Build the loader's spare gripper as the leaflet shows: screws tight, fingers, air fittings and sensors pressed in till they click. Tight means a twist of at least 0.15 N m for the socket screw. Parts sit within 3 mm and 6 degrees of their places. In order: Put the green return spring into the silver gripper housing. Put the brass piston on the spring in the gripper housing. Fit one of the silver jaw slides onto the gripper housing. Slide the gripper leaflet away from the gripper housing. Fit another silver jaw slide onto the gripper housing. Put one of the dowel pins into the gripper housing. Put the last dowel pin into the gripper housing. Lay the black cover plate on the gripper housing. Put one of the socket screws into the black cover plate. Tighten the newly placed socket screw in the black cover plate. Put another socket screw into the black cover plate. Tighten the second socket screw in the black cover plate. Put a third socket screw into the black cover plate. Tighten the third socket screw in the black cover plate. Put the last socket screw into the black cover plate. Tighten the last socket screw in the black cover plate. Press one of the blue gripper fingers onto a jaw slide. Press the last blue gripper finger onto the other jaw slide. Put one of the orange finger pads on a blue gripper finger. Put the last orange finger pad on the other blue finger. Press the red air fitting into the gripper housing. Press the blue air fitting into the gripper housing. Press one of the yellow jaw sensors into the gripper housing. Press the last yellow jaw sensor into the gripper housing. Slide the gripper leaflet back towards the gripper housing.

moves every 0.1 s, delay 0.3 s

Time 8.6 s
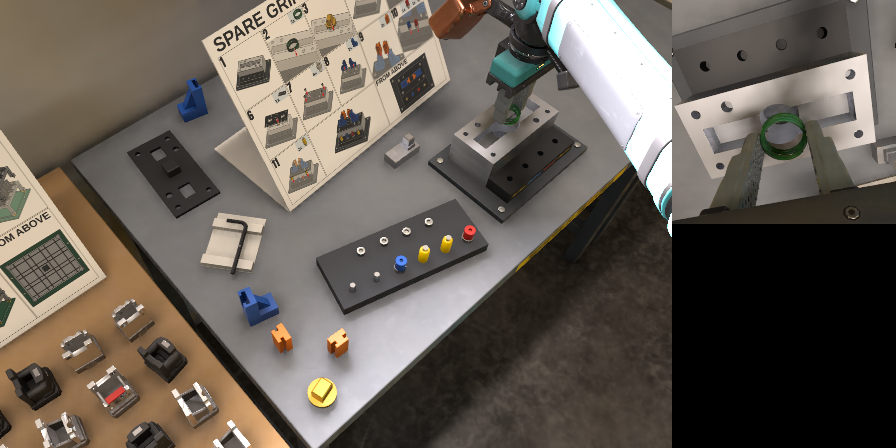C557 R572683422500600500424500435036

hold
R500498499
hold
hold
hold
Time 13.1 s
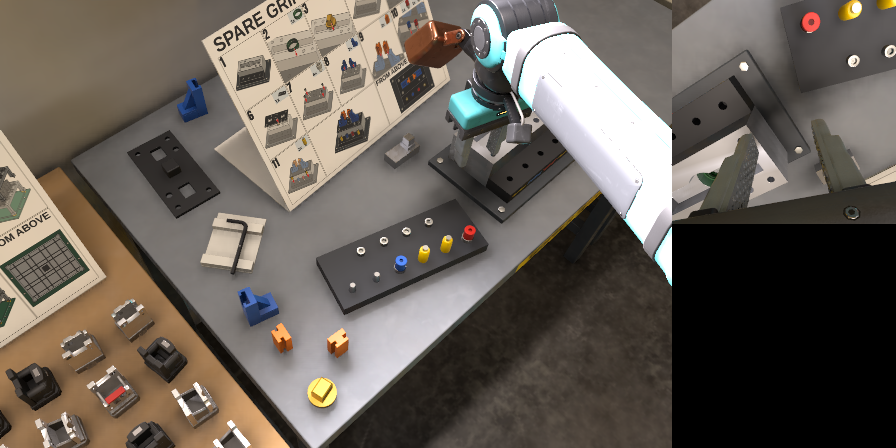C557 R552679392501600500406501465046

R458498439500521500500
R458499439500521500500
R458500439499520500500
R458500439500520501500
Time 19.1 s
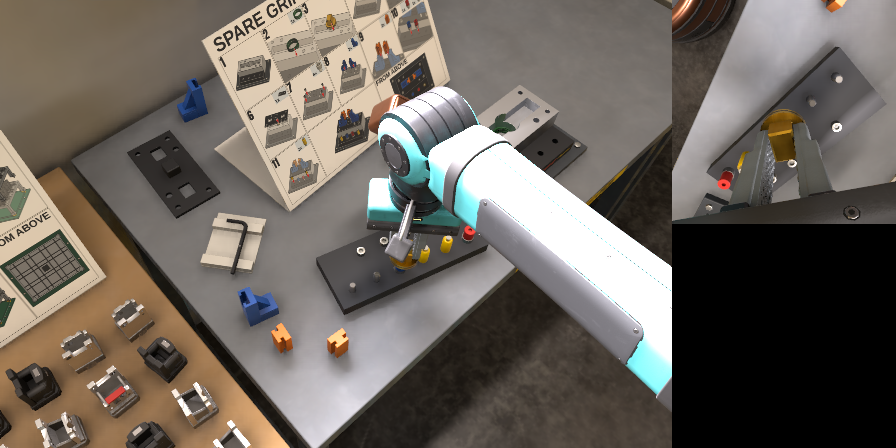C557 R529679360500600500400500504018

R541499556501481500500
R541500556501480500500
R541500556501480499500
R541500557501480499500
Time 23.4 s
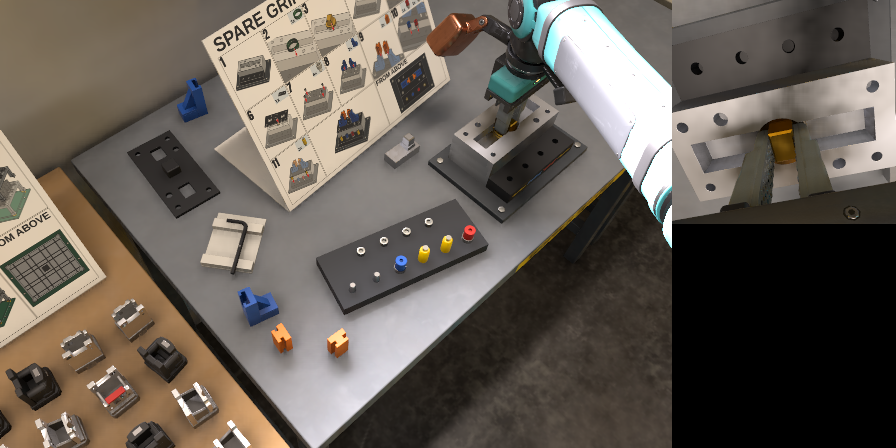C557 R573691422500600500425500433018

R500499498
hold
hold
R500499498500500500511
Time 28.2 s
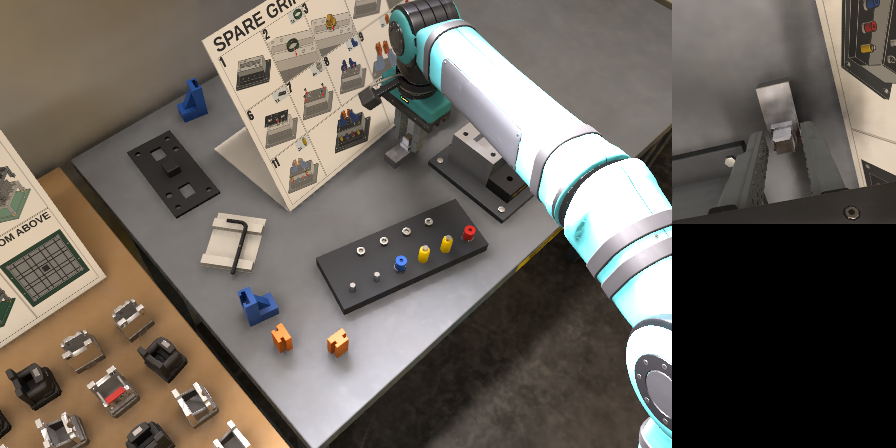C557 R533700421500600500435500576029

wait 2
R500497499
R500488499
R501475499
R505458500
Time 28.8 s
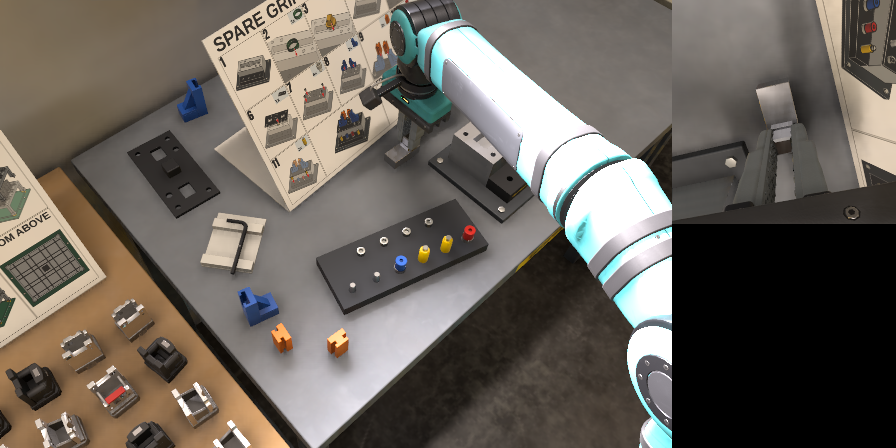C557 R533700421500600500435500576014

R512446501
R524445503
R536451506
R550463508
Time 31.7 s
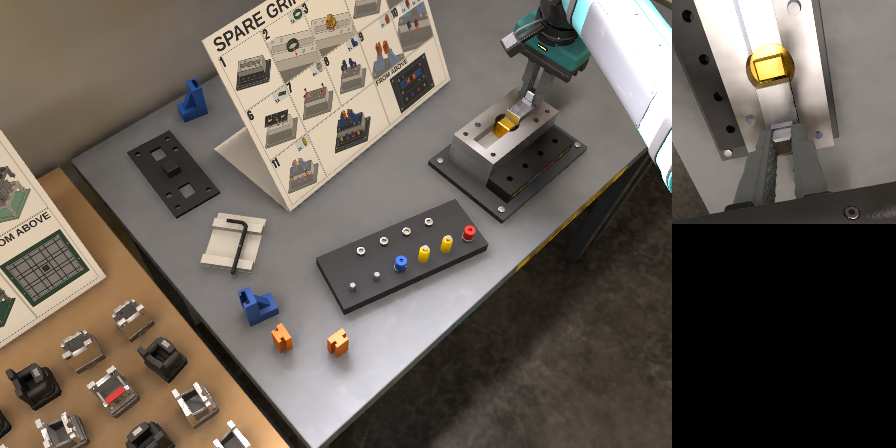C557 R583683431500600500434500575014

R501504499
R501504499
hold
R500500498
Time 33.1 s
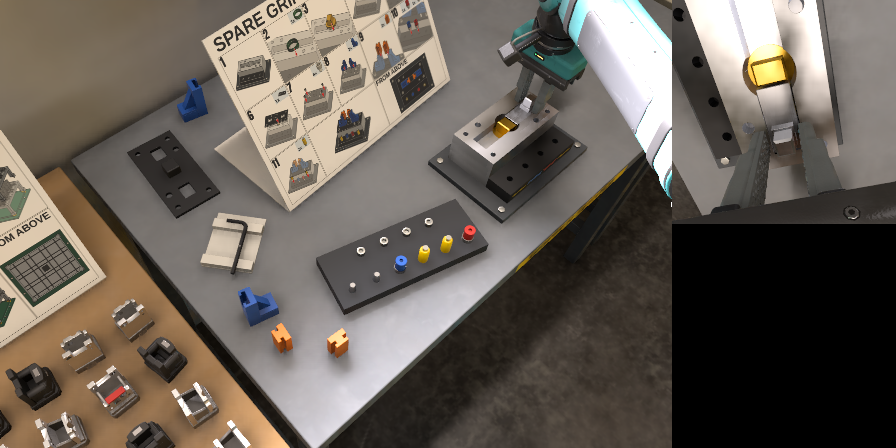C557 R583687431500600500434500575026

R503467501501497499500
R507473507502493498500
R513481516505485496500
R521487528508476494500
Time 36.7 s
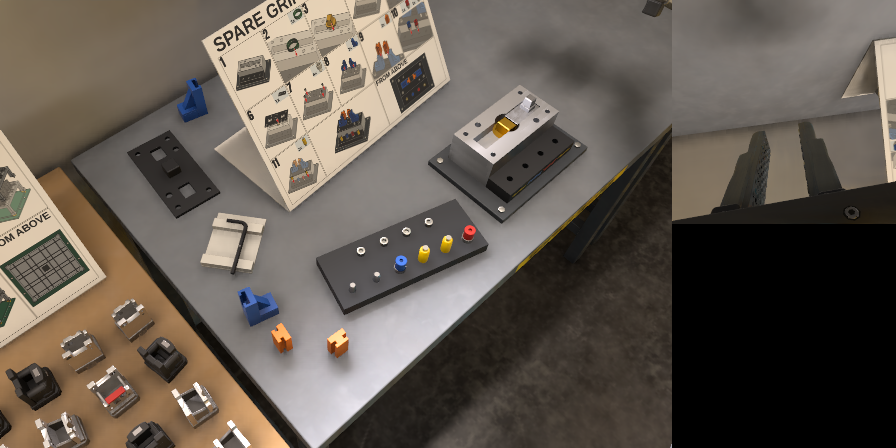C557 R597667480443571542441500420026

R438483464500507501500
R439484465500506501500
R438484464500506500500
R438484465501506500500
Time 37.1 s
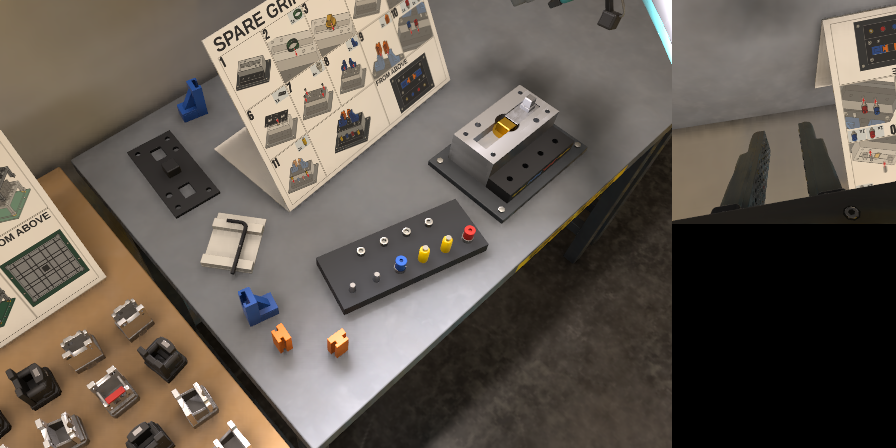C557 R576662469446570547434500425026

R438483464501507500500
R438483465501507501500
R438483464500507501500
R438483465500506501500
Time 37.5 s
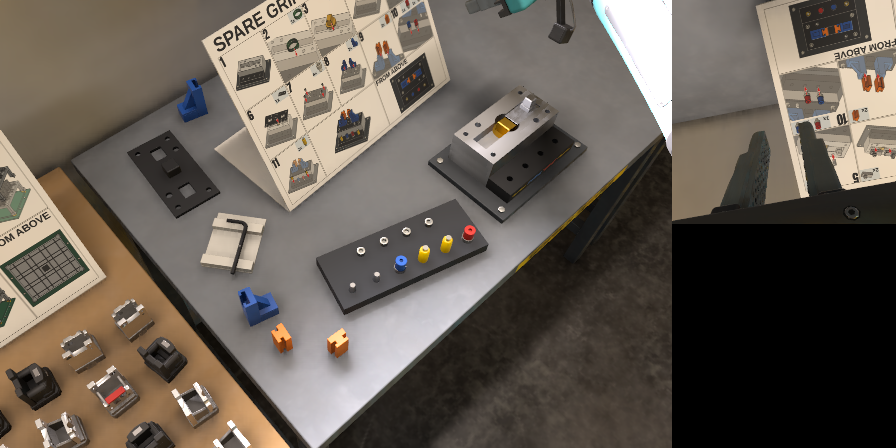C557 R553657456450570551428500430026

R438484465500506500500
R438484465501506500500
R438483464501507500500
R438483464501507501500
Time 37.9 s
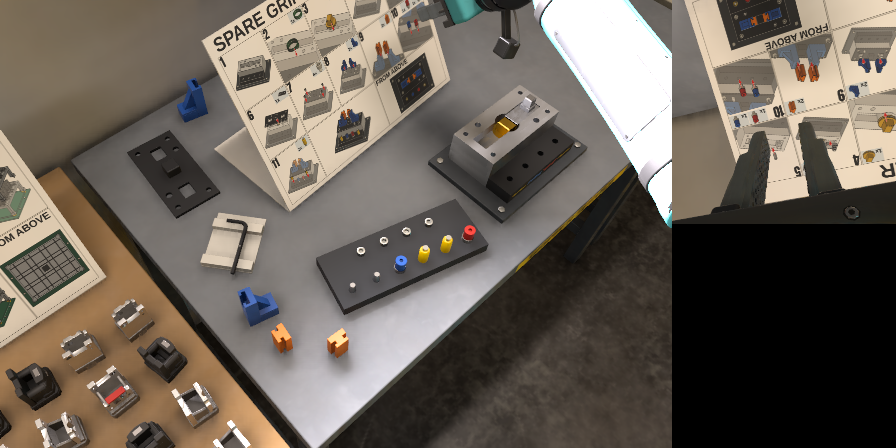C557 R536653447454570555423500436026

R439483464500507501500
R439484465500506501500
R438484465500506500500
R438484465501506500500
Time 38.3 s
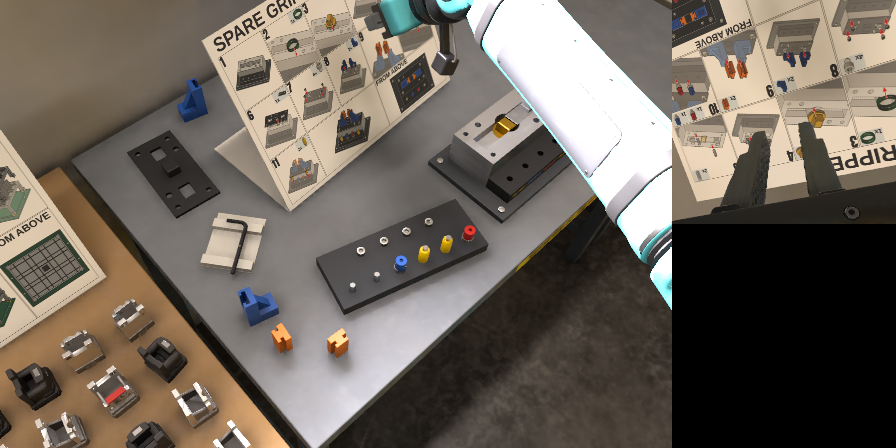C557 R513647434459569559418500443026

R438483464501507500500
R439484465501507501500
R438484465500507501500
R439486466500509501500
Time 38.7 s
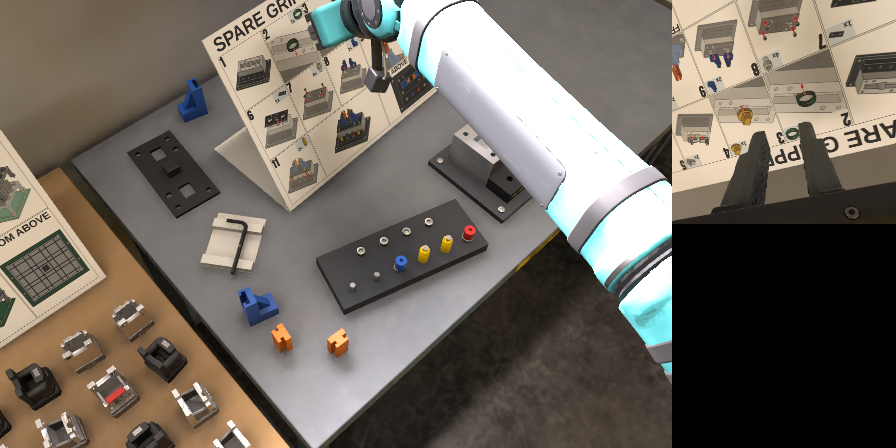C557 R493642423463569562414500449026

R440491468500513500500
R446500474500523500500
R452510480499533500500
R458521487499541500500
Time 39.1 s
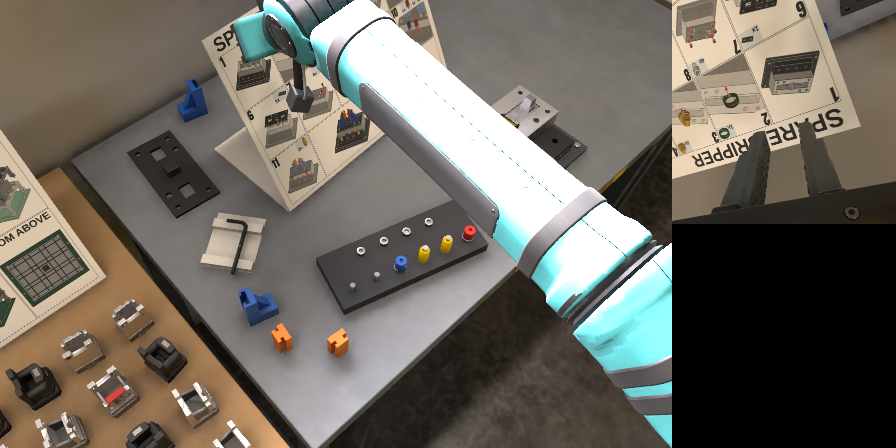C557 R475638413468569565410500456026

R463528491499544500500
R467538498500540499500
R470546504501533499500
R474551511503521499500
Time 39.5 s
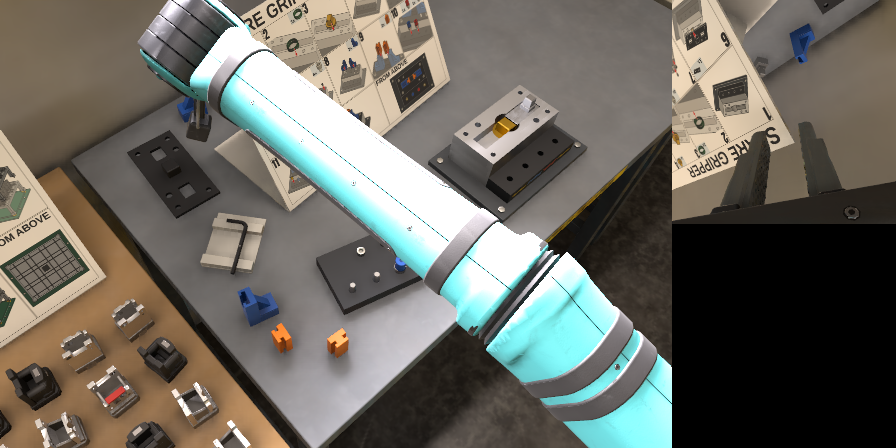C557 R458641406489570571401499486026

R479550514503511499500
R486540514503503499500
R491528511
R495516506
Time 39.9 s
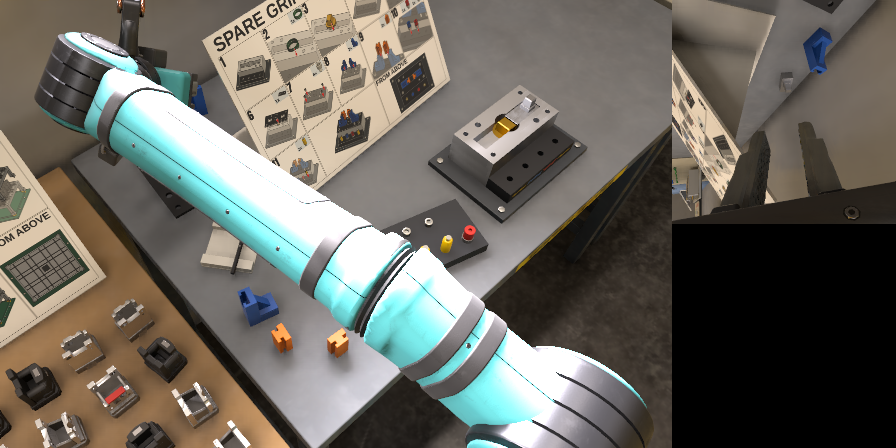C557 R447655407518569570403500525026

hold
hold
hold
hold
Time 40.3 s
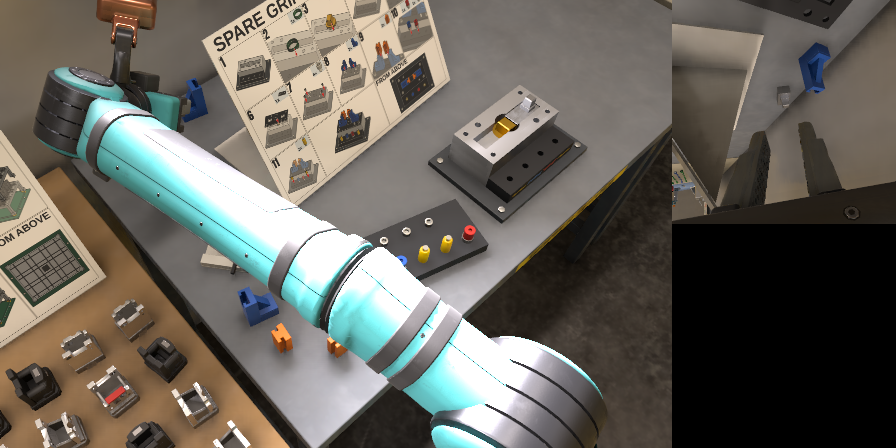C557 R443666411520567571404500528026

hold
hold
R501499500
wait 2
R505498498504504499504
R510498496508508497500
R516499492514513495500
R521499489517517493500
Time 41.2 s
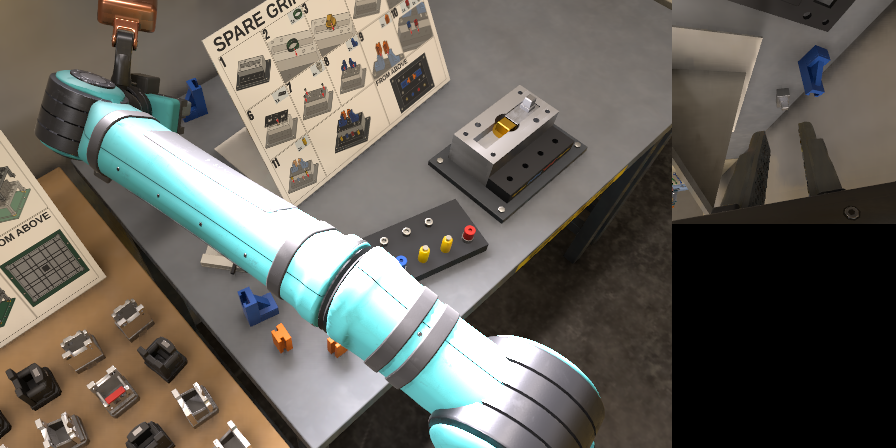C557 R443667411520567571404500528026

R524500486520520491500
R526499485521521489500
R527499485521522487500
R527499484520522485500
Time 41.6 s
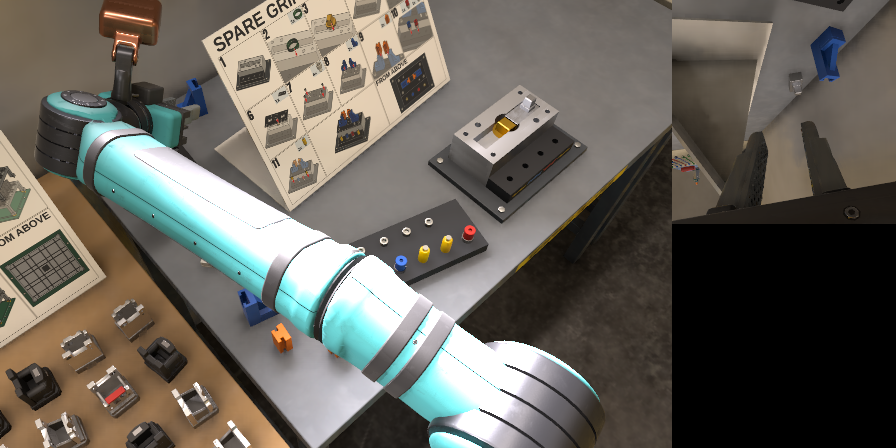C557 R448667409534555576409500541030

R525498484517521485500
R522499485515519486500
R517498488511515489500
R512499491508511492500
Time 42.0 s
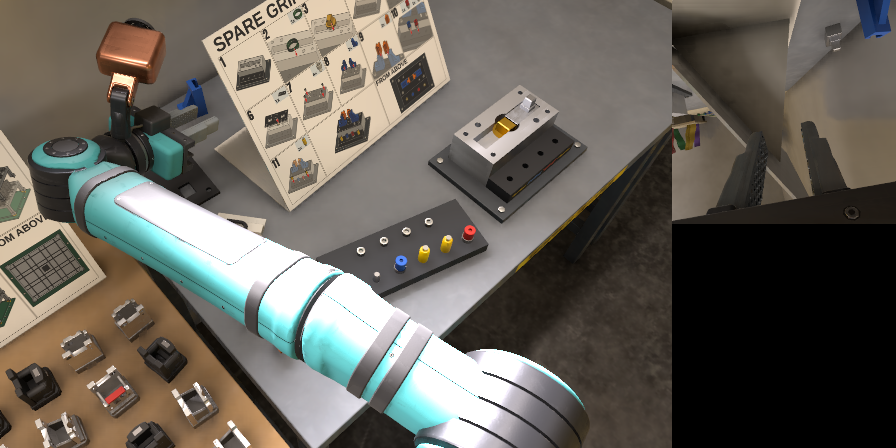C557 R455667405555534576419499559030

R508498495504507495500
R505498497
hold
hold
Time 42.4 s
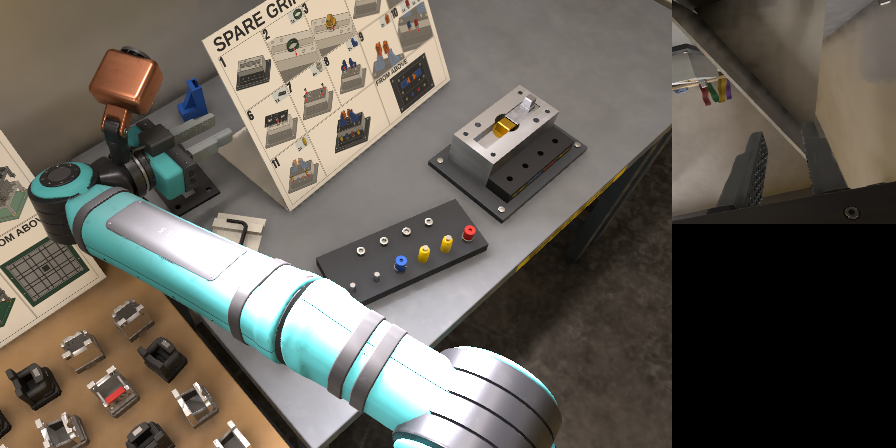C557 R461667400572514568432500573030

hold
R502499500497500497500
R502499501494499494500
R503499501490498491500
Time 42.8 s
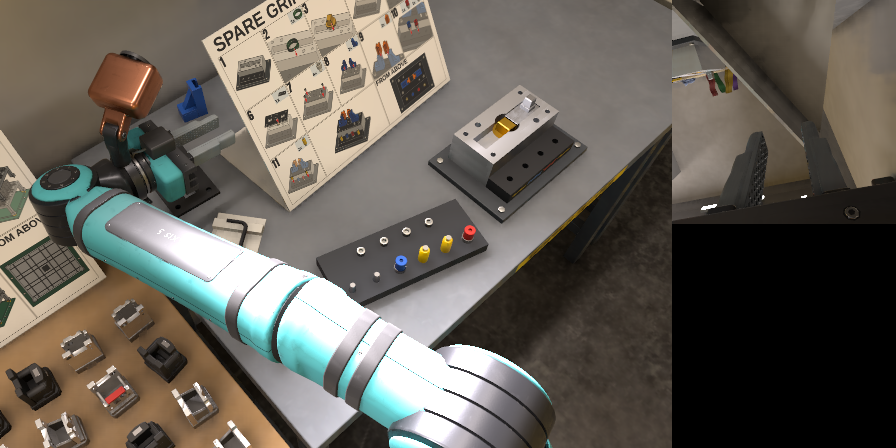C557 R462667400574512566433500575030

R503499501487498489500
R504499501485497487500
R504499501484497485500
R505499502484497485500
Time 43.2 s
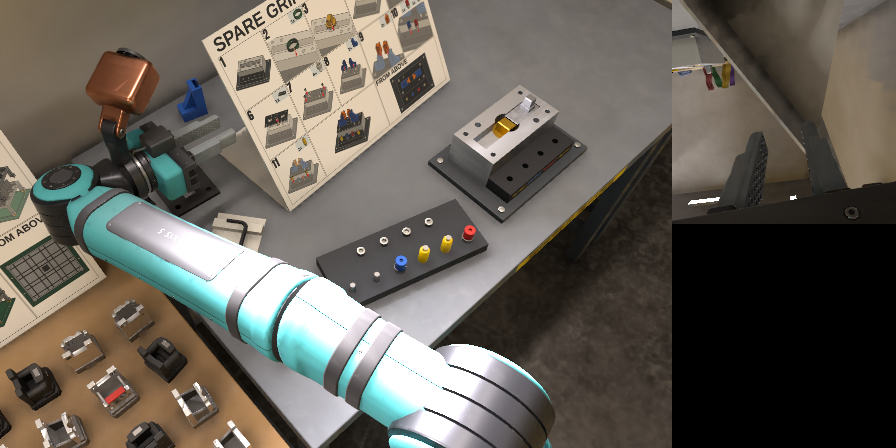C557 R462667401574512566433513573030

R504499501484497486500
R504499501486498488500
R504499501489498490500
R507499504493499494500
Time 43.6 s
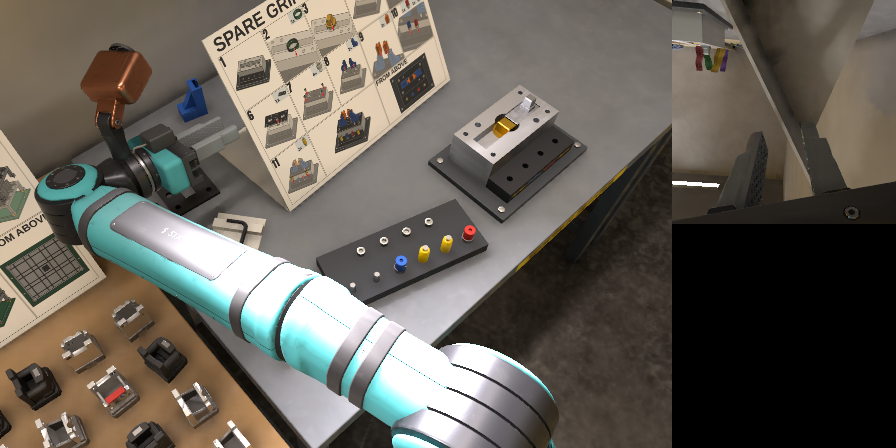C557 R463667401574511566434534567030

R511500508
R515500512
R518501515
R518501515
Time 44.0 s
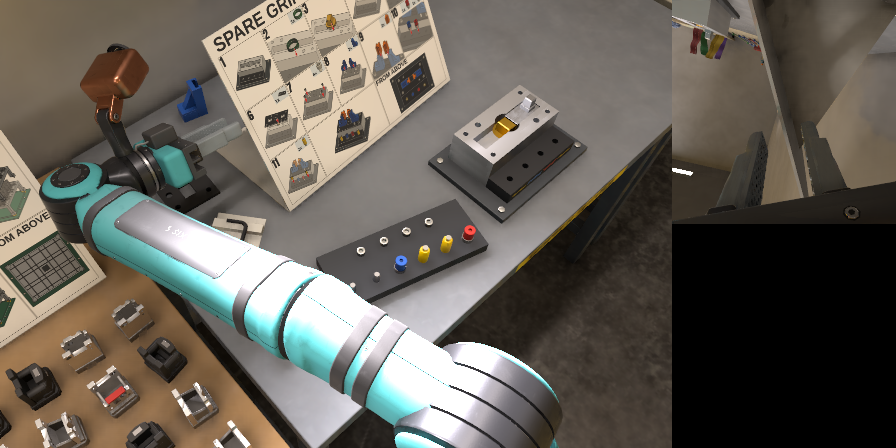C557 R465668402574512566438549561030

R516501513
R511501508
hold
R502499501
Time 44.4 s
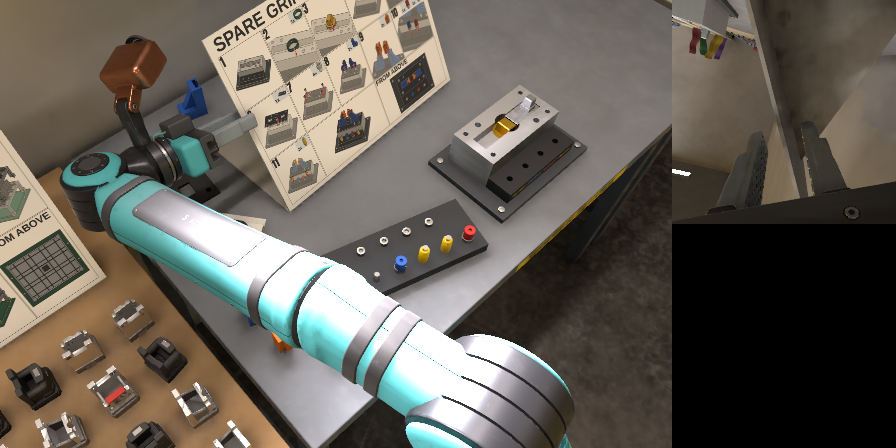C557 R471668407574512566438549561030

hold
hold
R501499499500500500470
hold
hold
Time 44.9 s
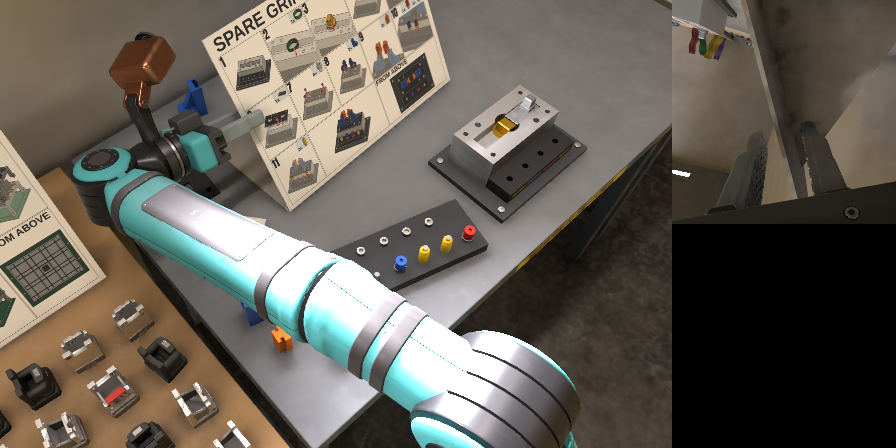C557 R472669409574512566438549561030

hold
hold
hold
hold
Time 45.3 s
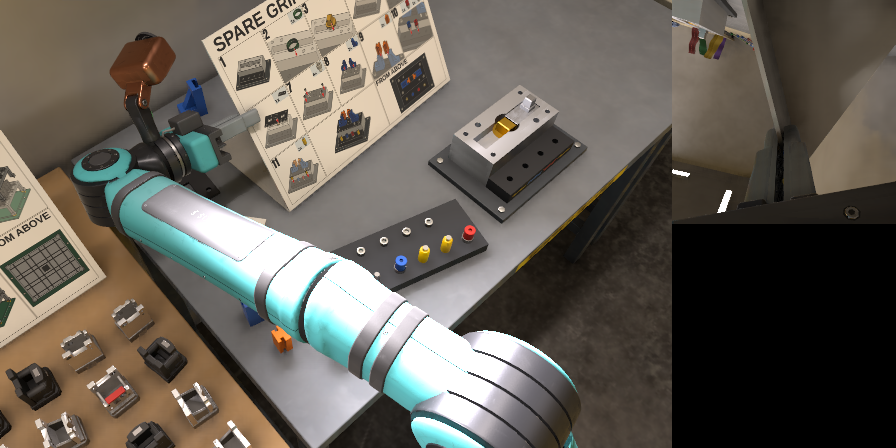C557 R472669409574512566438550561003

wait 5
R503498502
R508498507
R512498512
R516498514
R516499515
R516499515
R516499515
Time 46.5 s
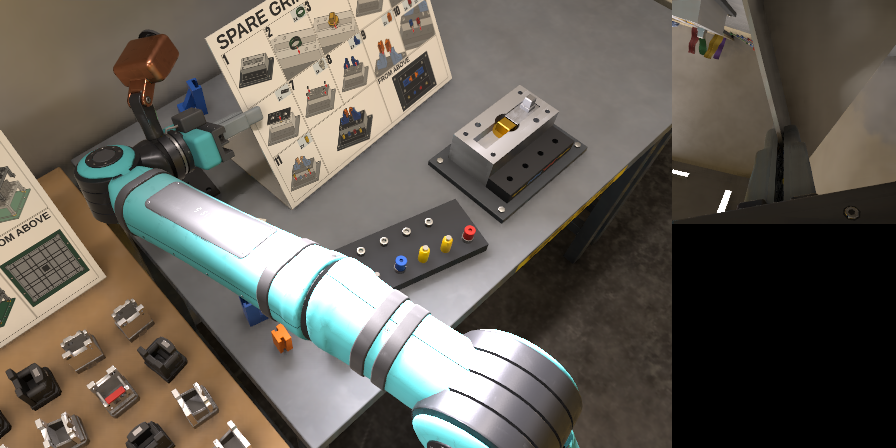C557 R474669410574512566438550561003

R518499516
R520498519
R523498522
R526498525
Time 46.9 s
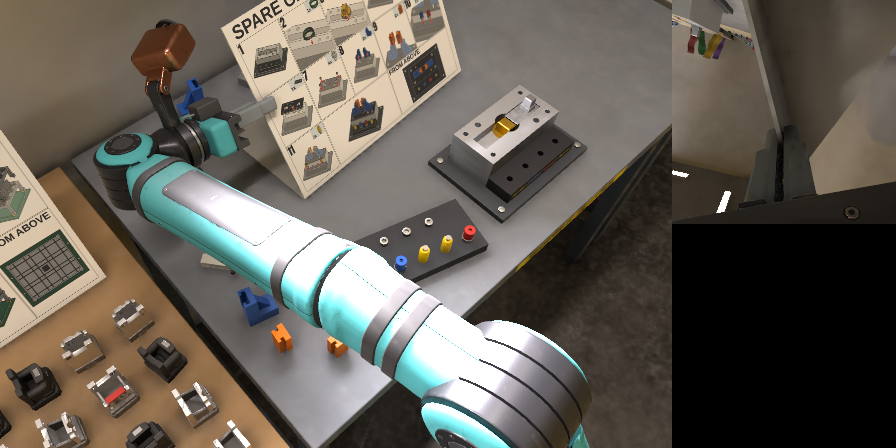C557 R479669416574512566438550561003

R528498526
R528498527
R528498527
R527498527
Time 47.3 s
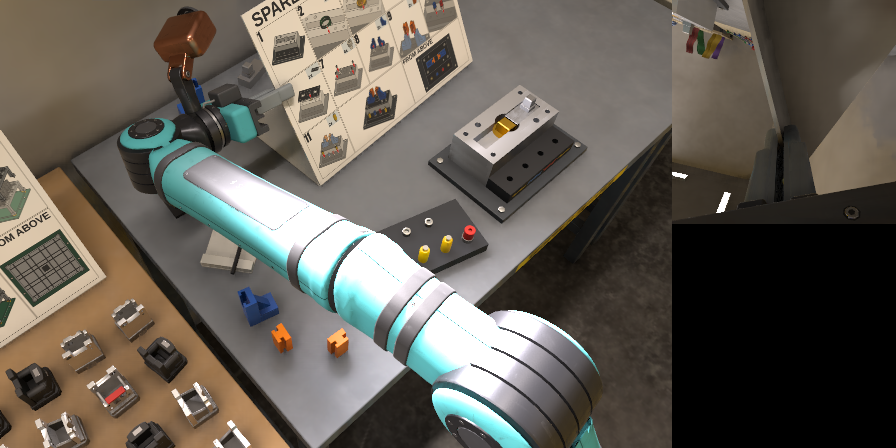C557 R487669424574512566438550561003

R527499526
R527499526
R527499526
R528498527
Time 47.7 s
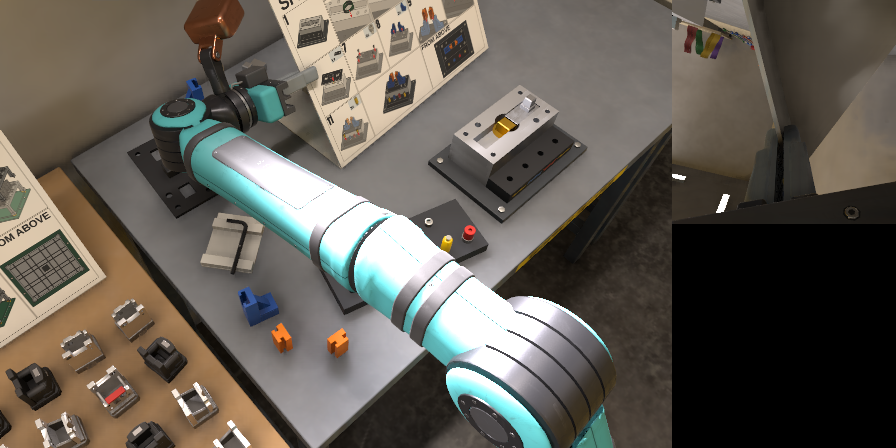C557 R496669433574512566438549561003

R528498527
R528498527
R527498526
R526498525
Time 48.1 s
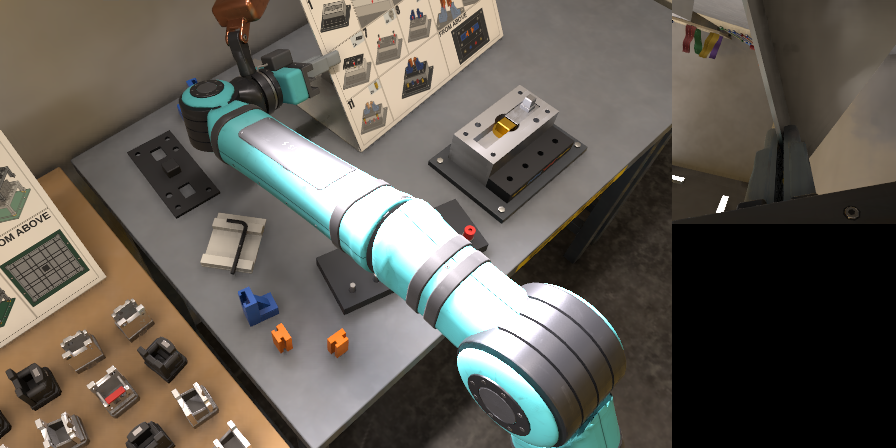C557 R503669441574512566438550561003

R523498522
R520498519
R517498516500499500500
R516498514
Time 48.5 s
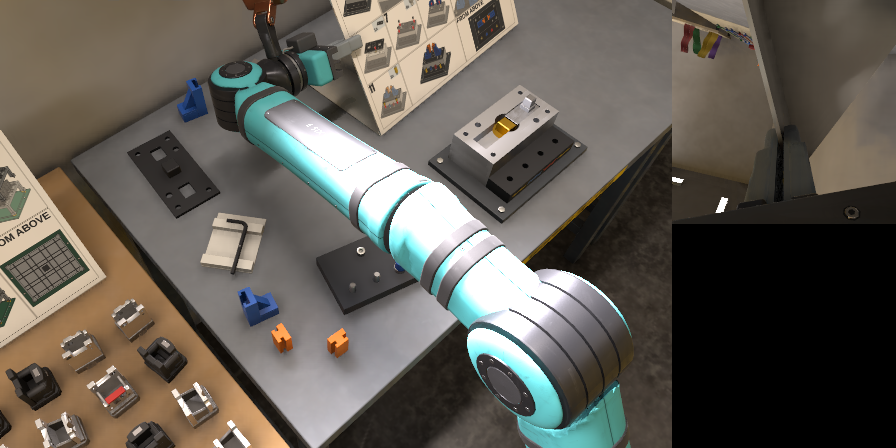C557 R513669451574512566438550561003

R516498514
R516498514
R515498514
R513498512
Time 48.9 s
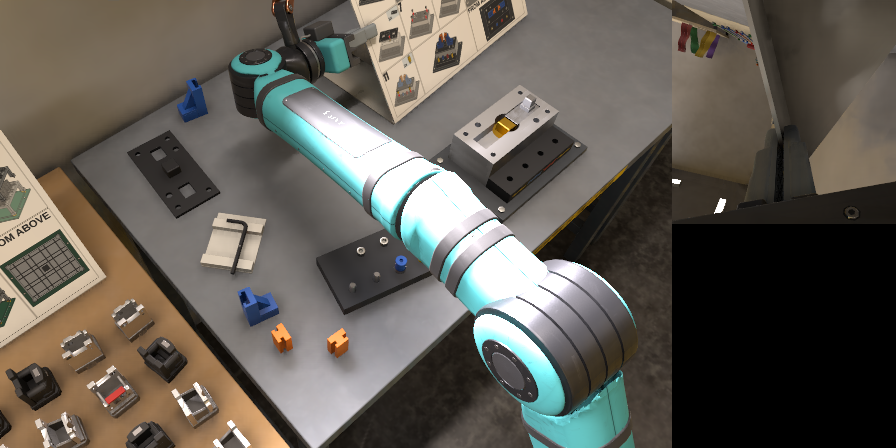C557 R519669457573512567437550560003

hold
hold
hold
hold
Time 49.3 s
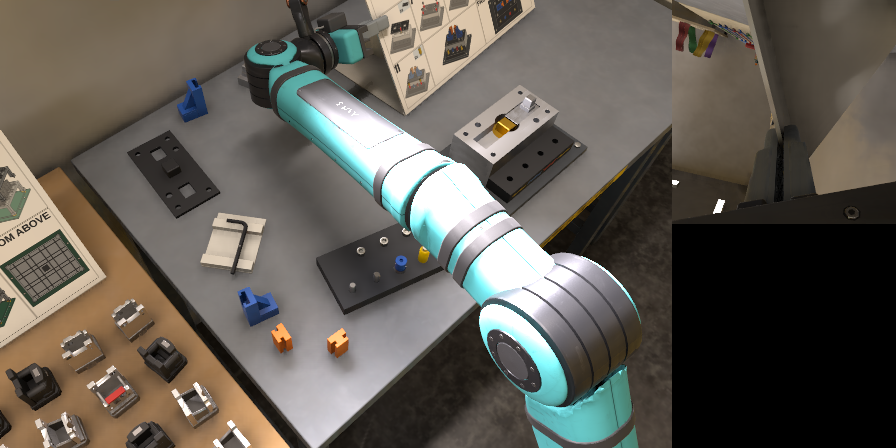C557 R524669462574512567437550560003

hold
hold
R500498498
hold
hold
R500498498500500500527
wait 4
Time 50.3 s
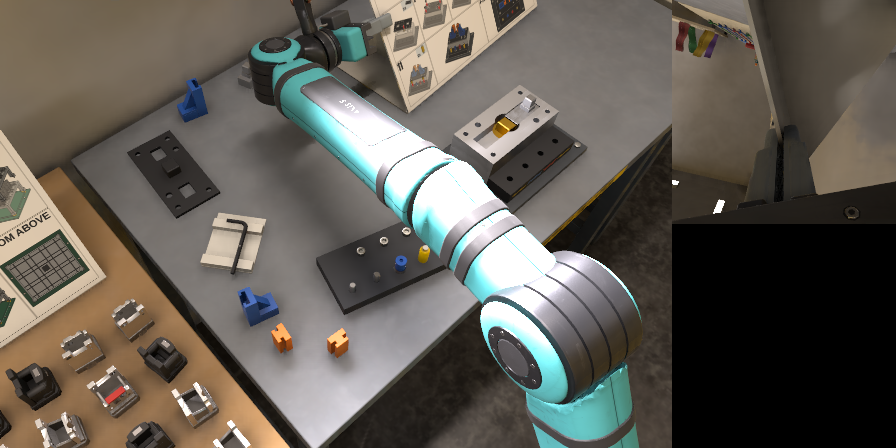C557 R524669462573512567437550560004

hold
R498498496
R494497492
R488496488
R484495484501501501500
R483495483
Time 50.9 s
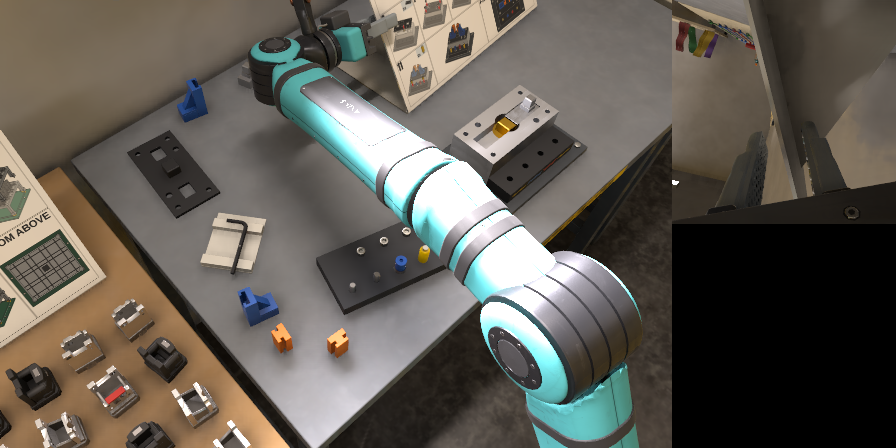C557 R524669462574512567437550560030

R485495483
R488496486502500502500
R492496490505501504500
R495497494508501507500
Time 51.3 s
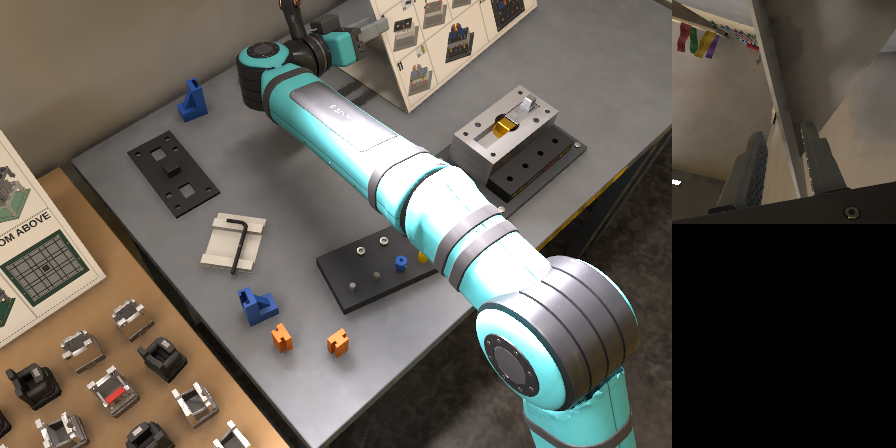C557 R519668458574512566437549561030

R497498496512502510500
R497498496514502513500
R497498496516503515500
R497497496516503515500
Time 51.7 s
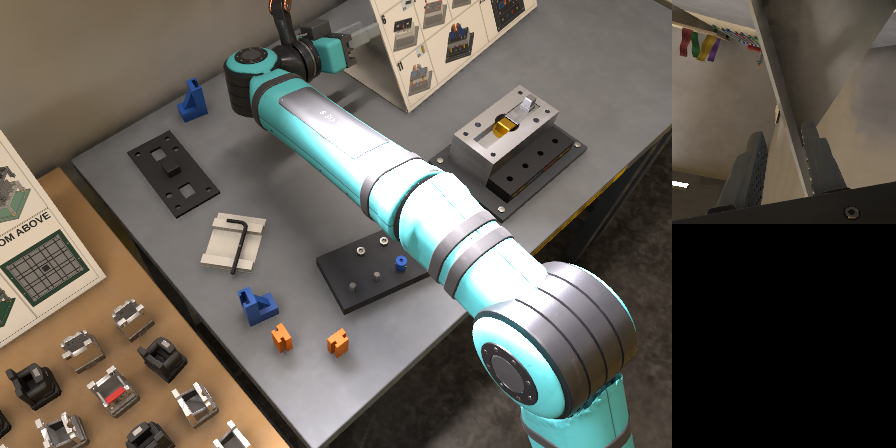C557 R516667455574512566436544563030

R497498496516503514500
R497498496515503513500
R497498496513502511500
R498498496510502508500
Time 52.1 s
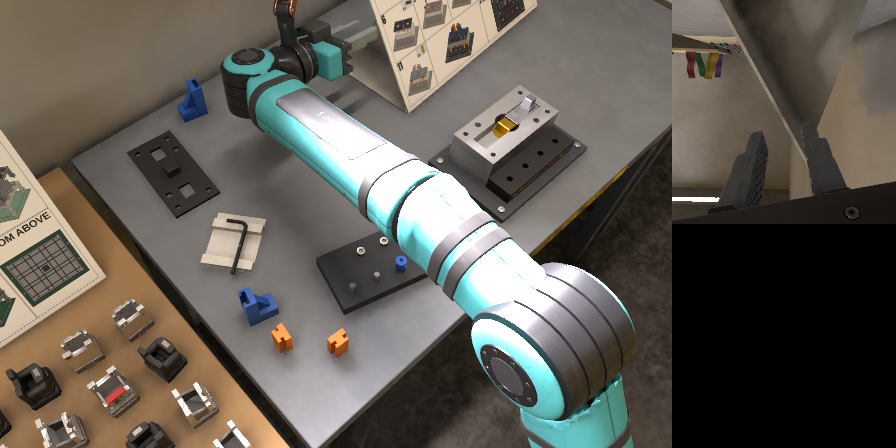C557 R515667454574513566433520571030

R499498497506501505500
hold
hold
hold
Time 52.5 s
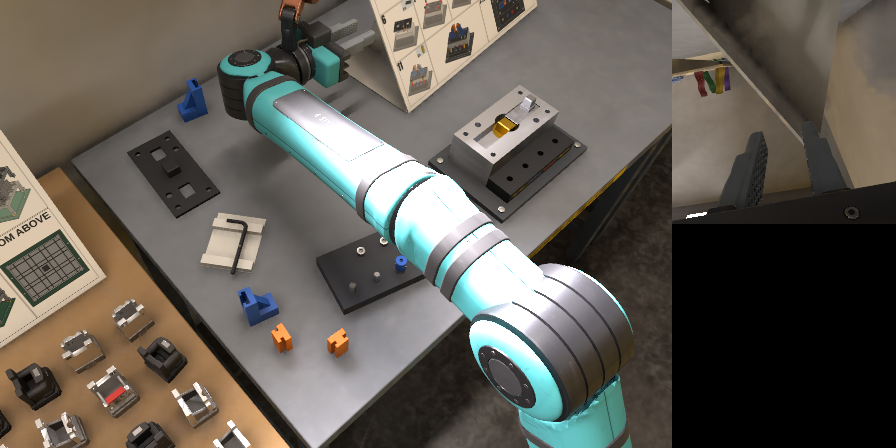C557 R514667453574512566433501574030

R497500496497502503497
R493502493494505506500
R487506489490509512500
R482509486487511516500
